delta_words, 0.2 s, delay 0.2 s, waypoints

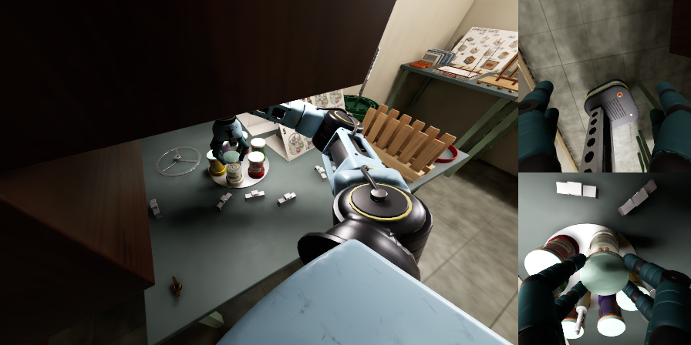R -92 388 450, 0 100 0, -94 0 -34, 39, tips 19 -27 130, 19 28 131, -19 28 130, -19 -28 130. L -450 384 -341, 0 100 0, -30 0 96, 112, tips 19 66 131, 19 -66 131, -19 -66 131, -19 66 131. Base. Head -47 46. Camera 516, 0 72 69, 100 0 0

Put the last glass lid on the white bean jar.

R down 11 tipaway 0 close 14t500514496i500478493m500478493r500522493 L right 0 tipaway 0 B500500500 E501500
